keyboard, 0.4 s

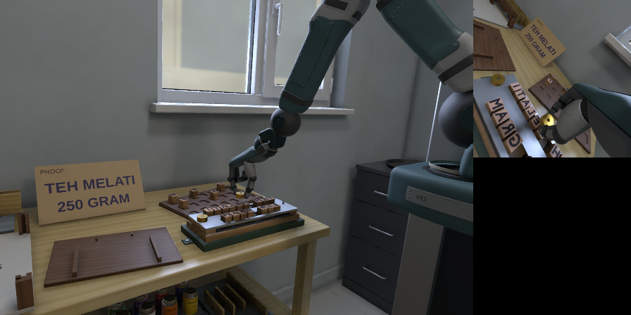R 26 267 829, 0 100 -1, -80 0 60, 12, tips 15 28 124, 15 65 125, 7 44 64. Base. Camera 365, 1 20 98, 100 -5 0

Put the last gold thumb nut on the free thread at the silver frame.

> d85 w36 e10 x12 thumb 1 5 -1 index 1 -4 -1 middle 0 0 -1
